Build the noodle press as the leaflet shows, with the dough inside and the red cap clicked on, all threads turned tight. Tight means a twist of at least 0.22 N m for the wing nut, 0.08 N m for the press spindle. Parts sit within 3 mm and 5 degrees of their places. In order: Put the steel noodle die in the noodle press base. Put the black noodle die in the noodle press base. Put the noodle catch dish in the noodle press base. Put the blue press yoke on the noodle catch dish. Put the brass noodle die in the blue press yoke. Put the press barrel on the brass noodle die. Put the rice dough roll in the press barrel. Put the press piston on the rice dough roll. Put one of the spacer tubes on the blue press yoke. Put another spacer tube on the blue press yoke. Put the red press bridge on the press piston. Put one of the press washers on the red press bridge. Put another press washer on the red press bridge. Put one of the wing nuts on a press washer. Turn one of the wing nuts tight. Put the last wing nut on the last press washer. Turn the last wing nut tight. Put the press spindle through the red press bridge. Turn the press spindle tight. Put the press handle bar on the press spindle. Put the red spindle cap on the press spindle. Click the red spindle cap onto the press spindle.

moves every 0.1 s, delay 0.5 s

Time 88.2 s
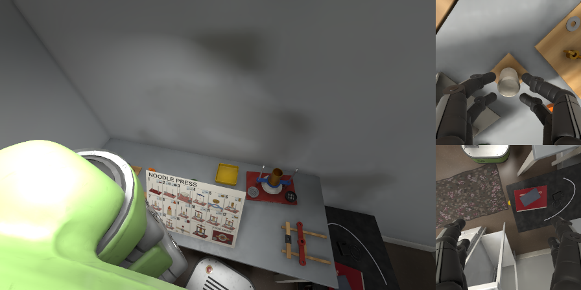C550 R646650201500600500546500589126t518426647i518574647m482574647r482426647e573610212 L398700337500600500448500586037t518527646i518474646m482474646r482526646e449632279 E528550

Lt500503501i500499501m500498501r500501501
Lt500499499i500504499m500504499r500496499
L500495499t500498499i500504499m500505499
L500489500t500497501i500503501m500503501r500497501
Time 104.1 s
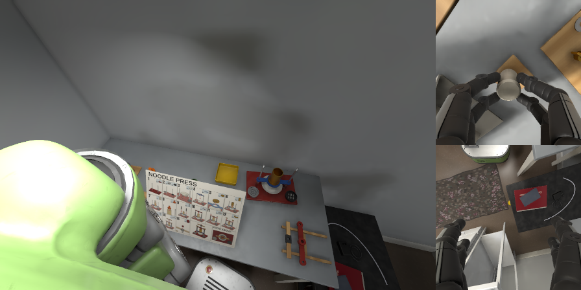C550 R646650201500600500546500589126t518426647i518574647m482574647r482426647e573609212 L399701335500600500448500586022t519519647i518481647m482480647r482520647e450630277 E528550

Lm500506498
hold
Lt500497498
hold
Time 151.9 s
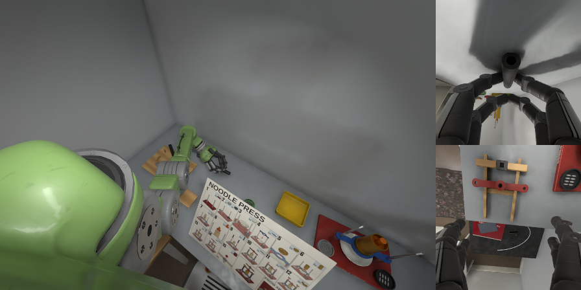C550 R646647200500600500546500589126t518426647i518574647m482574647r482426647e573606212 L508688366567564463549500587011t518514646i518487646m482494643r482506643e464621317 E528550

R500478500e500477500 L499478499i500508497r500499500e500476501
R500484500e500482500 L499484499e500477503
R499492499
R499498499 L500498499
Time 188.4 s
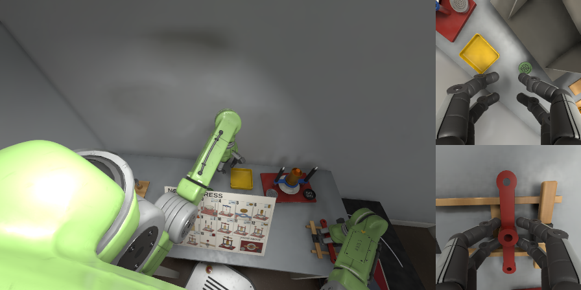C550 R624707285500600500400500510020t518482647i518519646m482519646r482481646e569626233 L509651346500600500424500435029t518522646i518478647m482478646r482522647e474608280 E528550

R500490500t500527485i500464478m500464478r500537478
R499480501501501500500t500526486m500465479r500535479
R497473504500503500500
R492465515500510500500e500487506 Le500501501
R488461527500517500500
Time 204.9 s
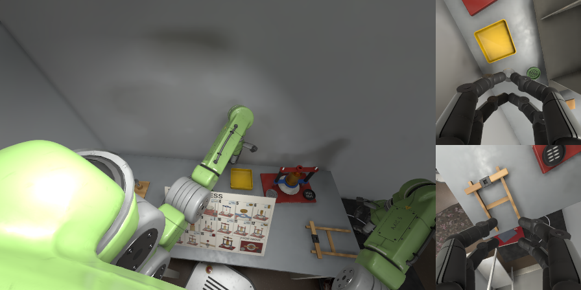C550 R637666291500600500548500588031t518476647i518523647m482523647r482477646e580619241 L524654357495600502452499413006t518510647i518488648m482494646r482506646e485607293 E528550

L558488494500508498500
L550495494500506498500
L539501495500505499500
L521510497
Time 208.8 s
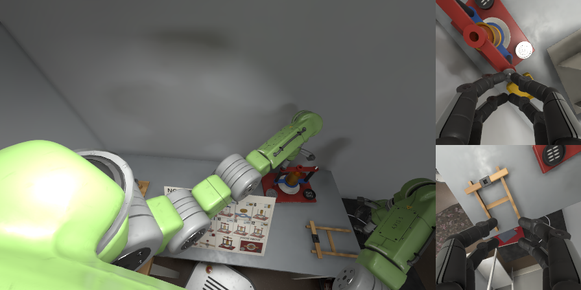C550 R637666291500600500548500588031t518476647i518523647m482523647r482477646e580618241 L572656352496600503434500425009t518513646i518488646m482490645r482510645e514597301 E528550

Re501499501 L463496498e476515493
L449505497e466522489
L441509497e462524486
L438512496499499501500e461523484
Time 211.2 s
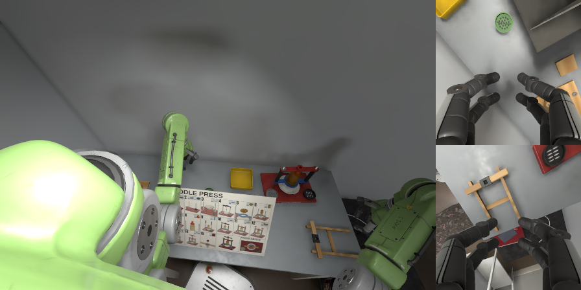C550 R637666291500600500548500588031t518476647i518523647m482523647r482477646e581618241 L457660355497600503438500422026t518521647i518479646m482479646r482521647e462618278 E528550

L447521477
L449522474
L451524473500499501500
L452525472
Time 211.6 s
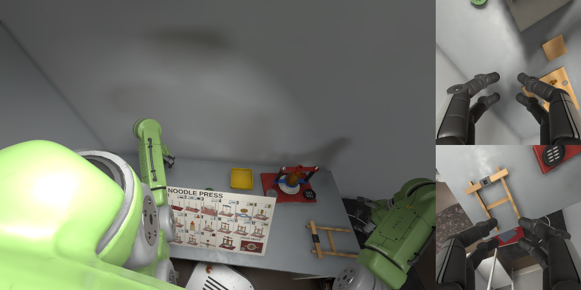C550 R637666291500600500548500588031t518476647i518523647m482523647r482477646e581618241 L433665350497600503439500421026t518521647i518479646m482479646r482521647e458622277 E528550

L452525472
L451525472500499501500
L453525473
L459524476
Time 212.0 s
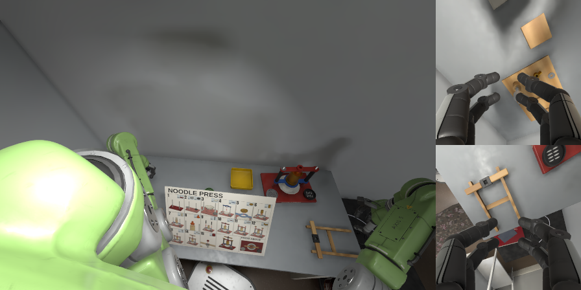C550 R637666291500600500548500588031t518476647i518523647m482523647r482477646e581618241 L412674340497600503439500421026t518521647i518479646m482479646r482521647e454627275 E528550

L469523482
L482522489
L493519496
L499512499
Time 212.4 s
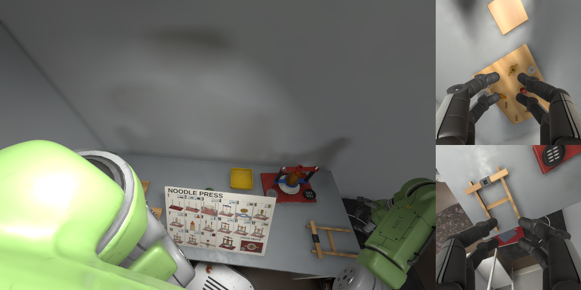C550 R637666291500600500548500588031t518476647i518523647m482523647r482477646e581618241 L392685329497600503440501420026t518521647i518479646m482479646r482521647e449630275 E528550

hold
L501500499
hold
hold
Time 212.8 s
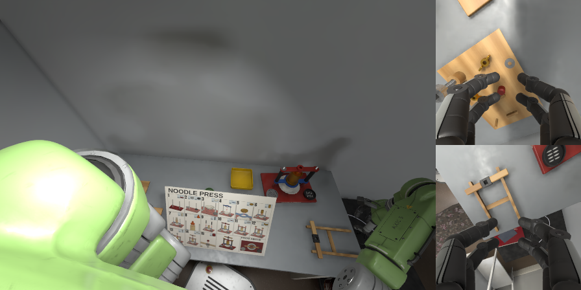C550 R638665291500600500548500588031t518476647i518523647m482523647r482477646e581618241 L381695323497600503440500420026t518521647i518479646m482479646r482521647e445632275 E528550

hold
L501500499
L502500499
hold
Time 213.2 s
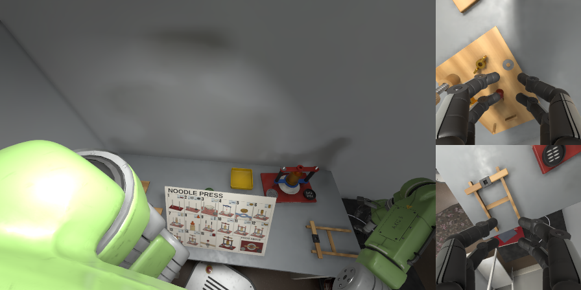C550 R637666291500600500548500588031t518476647i518523647m482523647r482477646e581618241 L381697323496600503440500420026t518521647i518479646m482479646r482521647e445632275 E528550

hold
hold
L500507498t500499499i500501500m500501500r500499500
L501514498t500495498i500505499m500505498r500494498
L502520498501499500500t500497500i500501500m500502500r500498500
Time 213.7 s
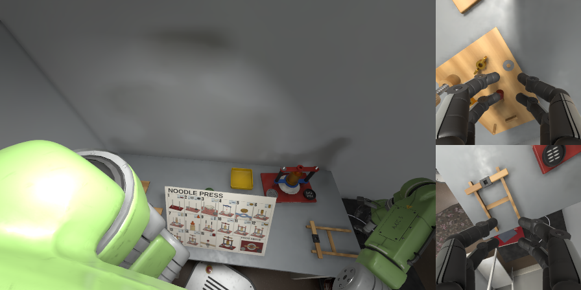C550 R637666291500600500548500588031t518476647i518523647m482523647r482477646e581618241 L382697323496600503440500420026t518521647i518479646m482479646r482521647e446633275 E528550

L501521499t500499500i500501500r500498500
L500518498t500497499i500505499m500506499r500494499
L500511499t500499500i500500501m500501500r500499500
L500505499t500496500i500505499m500505499r500495499
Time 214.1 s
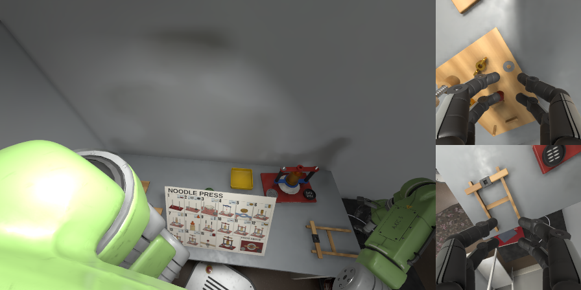C550 R637666291500600500548500588031t518476647i518523647m482523647r482477646e581618241 L382700322496600503440500420023t518519646i518480646m482480646r482519646e446633275 E528550

Lt500501501i500499501m500498501r500503501
Lt500502501
hold
Lt500503501
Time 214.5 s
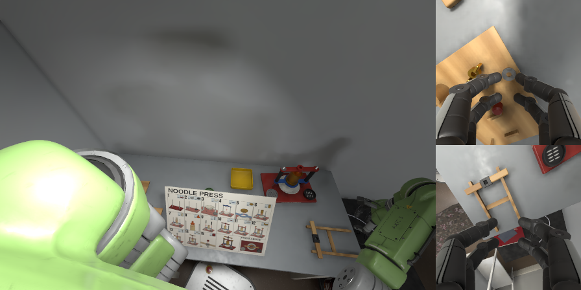C550 R637666291500600500548500588031t518476647i518523647m482523647r482477646e581618241 L382707322496600503441501419017t518516645i518483646m482484645r482515646e446635275 E528550

L501501499
L501502499499501500500t500503501
Lt501503501i500498501
hold
Lt500503501
Lt500503501
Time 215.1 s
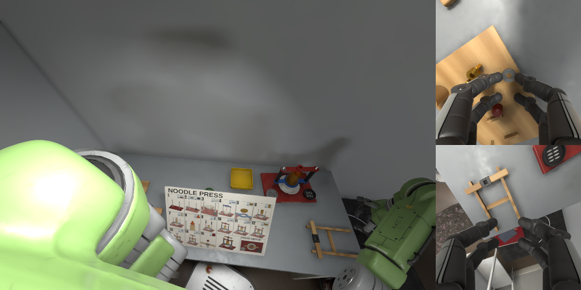C550 R637666291500600500548500588031t518476647i518523647m482523647r482477646e581618241 L382707322496600503441500419017t518516646i518484646m482483646r482517647e446635275 E528550

Lt500499501i500501501m500502500r500497500
Lt500496500i500504500m500504500r500495500
Lt500495500
Lt500494500i500505500m500505500r500495500
Lt500495500i500505500m500505500r500495500
Lt500494500i500505500r500495500
Lt500494500i500505500m500505500r500495500
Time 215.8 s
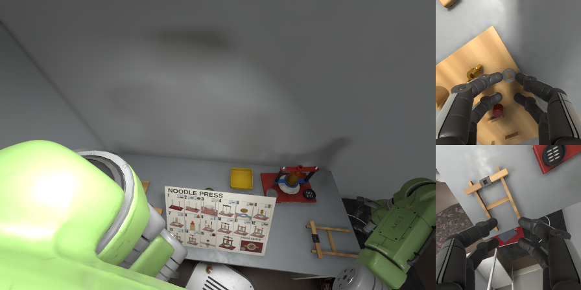C550 R637666291500600500548500588031t518476647i518523647m482523647r482477646e581618241 L382707323496600502440500420017t519516647i518484647m482484646r482515647e445635275 E528550

Lt500499499i500500499m500505500r500495500
Li500500499m500505500r500496500
Lt500494498i500506498m500502499r500497499
Lt500491497i500511497m500507496r500492496
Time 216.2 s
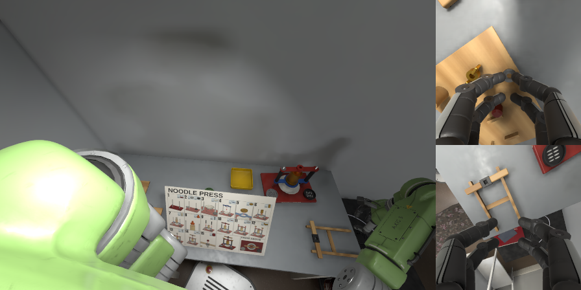C550 R637666291500600500548500588031t518476647i518523647m482523647r482477646e581618242 L382707323496600502440499420007t519511647i518488647m482490646r482510647e445635275 E528550

Lt500490497
L501502500i500511496
L500498500
L500492499
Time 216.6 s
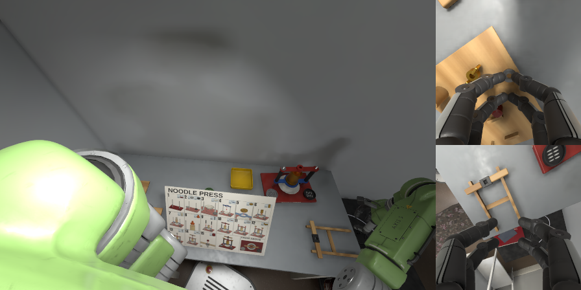C550 R637666292500600500548500588031t518476647i518523647m482523647r482477646e581618242 L382707323496600502440499420007t519511647i518488647m482493647r482506647e445635275 E528550

L501481500
L503471501
L510460505
L518454510
L529456517
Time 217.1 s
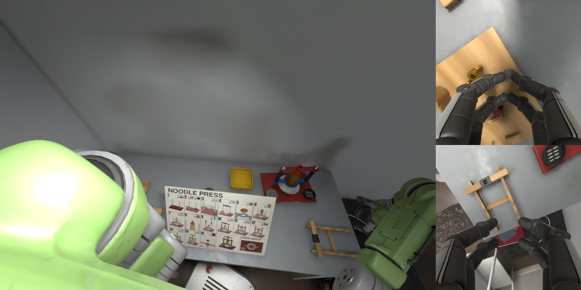C550 R638666291500600500548500588031t518476647i518523647m482523647r482477646e581618241 L382706323496600502440500420006t519510647i518488647m482493646r482505646e446634275 E528550

L538463523
L545469527
L547473528500501499500
L548476528
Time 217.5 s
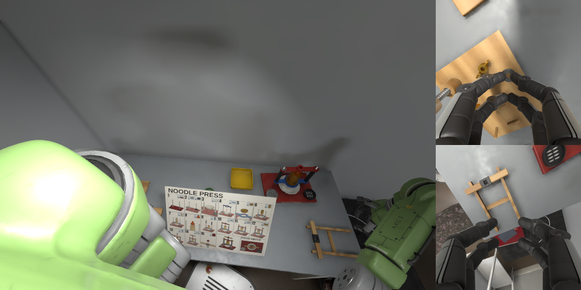C550 R638665291500600500548500588031t518476647i518523647m482523647r482477646e581618241 L385693324496600503440500420006t519510647i518488648m482493646r482505646e449631274 E528550

L549477527
L551478525
L553479523
L555481520500501499500
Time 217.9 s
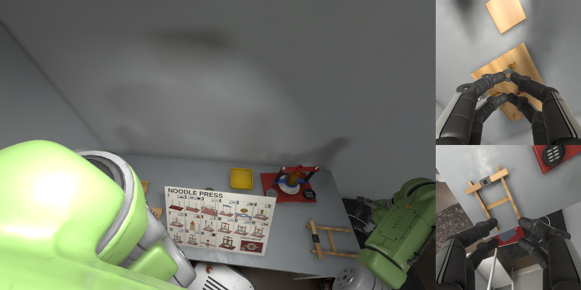C550 R637666291500600500548500588031t518476647i518523647m482523647r482477646e581618241 L401678334495600502440499420006t519510647i518488648m482493646r482505646e454627274 E528550

L556483519
L556484517
L557485515e509492509
L558486514
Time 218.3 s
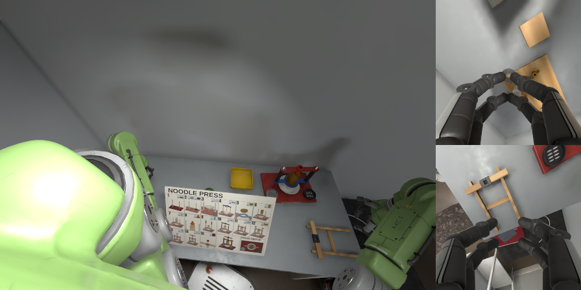C550 R637666291500600500548500588031t518476647i518523647m482523647r482477646e581618241 L422669345495600502440499420006t519510647i518488648m482493646r482505646e457622276 E528550

L558487513500501499500
L559487512
L558488511
L554490509
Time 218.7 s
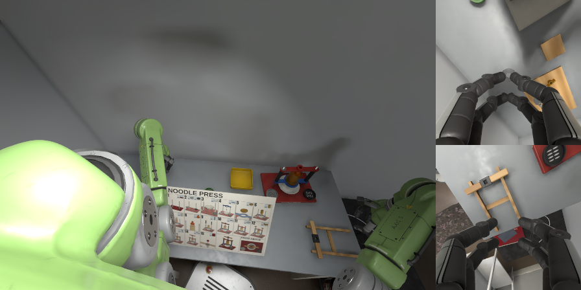C550 R637666291500600500548500588031t518476647i518523647m482523647r482477646e581618241 L445662353495600502439499421006t519510647i518488648m482493646r482505646e461618278 E528550

L548491507
L537494504
L526495503501501498500
L513497501
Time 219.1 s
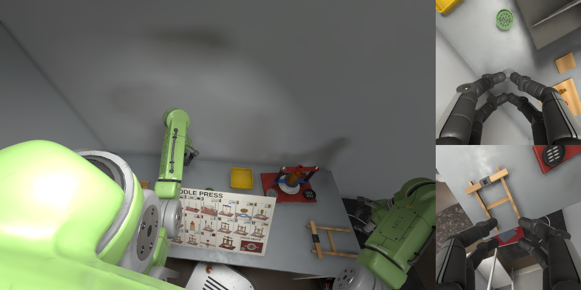C550 R637665291500600500548500588031t518476647i518523647m482523647r482477646e581618241 L469656358495600502438499421006t519510647i518488648m482493646r482505646e466612283 E528550

hold
hold
hold
hold
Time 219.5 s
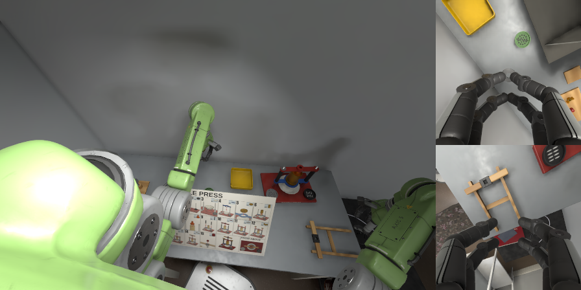C550 R637665291500600500548500588031t518476647i518523647m482523647r482477646e580618241 L487653361495600502438499421006t519510647i518488648m482493646r482505646e471609287 E528550

hold
hold
hold
B501497500
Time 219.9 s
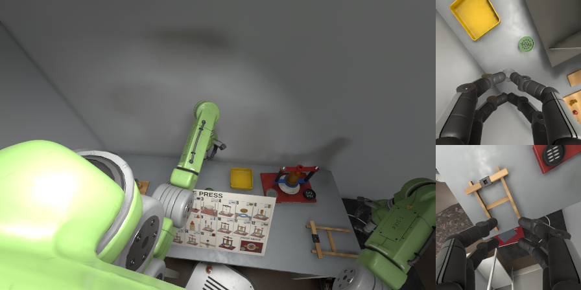C550 R637665291500600500548500588031t518476647i518523647m482523647r482477646e580618241 L489653362496600503438500422006t519510647i518488648m482493646r482505646e471609288 E528550

B504487500
B508472500
L503499499500500501500 B511459501
B513451501
B514447500
B514448500
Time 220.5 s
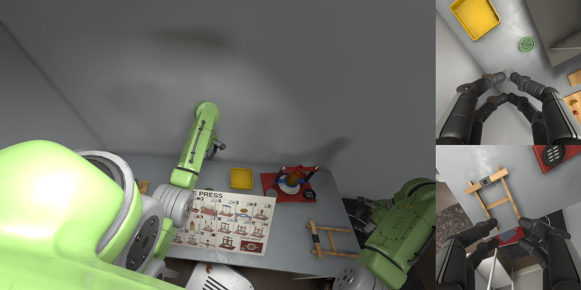C550 R638665291500600500548500588031t518476647i518523647m482523647r482477646e582618241 L490653362497600503438500422006t519510647i518488648m482493646r482505646e473609287 E528550

B513455500
B510467501
B506480500
hold
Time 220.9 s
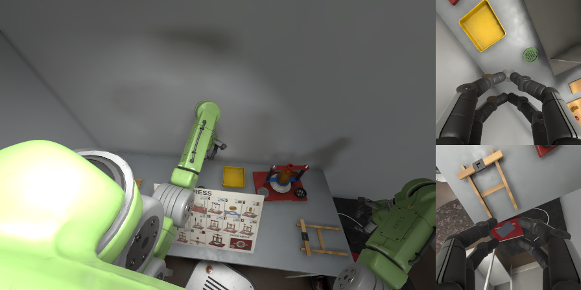C550 R638665291500600500548500588031t518476647i518523647m482523647r482477646e585618240 L490653362496600503438500422006t519510647i518488648m482493646r482505646e475609287 E528550

hold
hold
hold
hold
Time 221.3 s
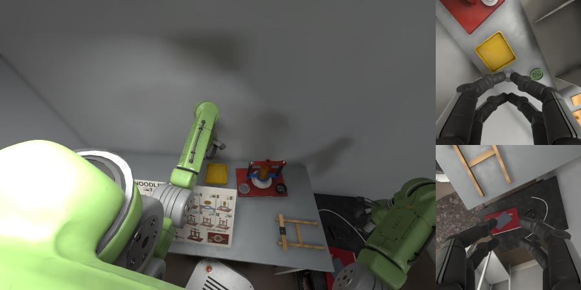C550 R635666292499600500548500588031t518476647i518523647m482523647r482477646e578618242 L487653362495600503438500422006t519510647i518488648m482493646r482505646e468609289 E528550

hold
hold
hold
hold
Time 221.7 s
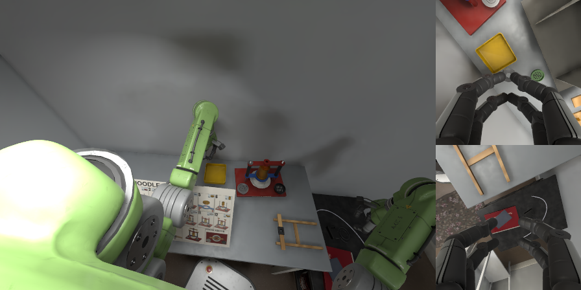C550 R637665291500600500548500588031t518476647i518523647m482523647r482477646e582618241 L489653362496600503438500422006t519510647i518488648m482493646r482505646e472609287 E528550

hold
L508498499
L521496499
L536494499
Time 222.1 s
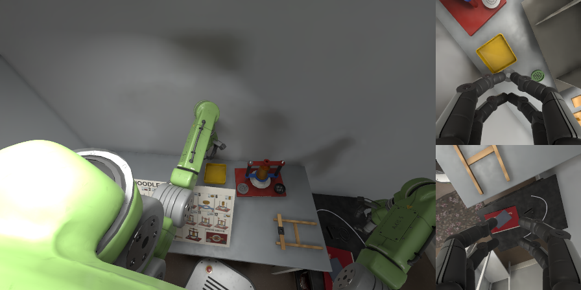C550 R637666291500600500548500588031t518476647i518523647m482523647r482477646e580618241 L489653362496600503438500422006t519510647i518488648m482493646r482505646e470609288 E528550

L546493498
L553492498
L557491498500501499500
L558491498
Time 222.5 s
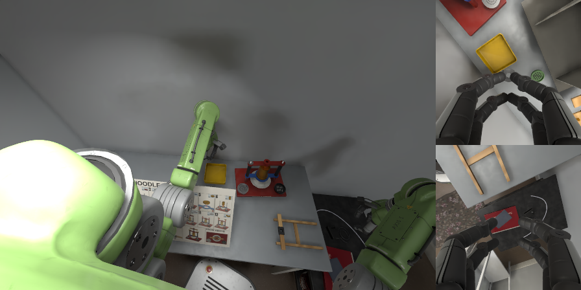C550 R637665291500600500548500588031t518476647i518523647m482523647r482477646e581618241 L492653362496600503438500422006t519510647i518488648m482493646r482505646e473608289 E528550

L559491498
L559490499e534487517
L559490499e536486517
L559491499500501499500e537484516
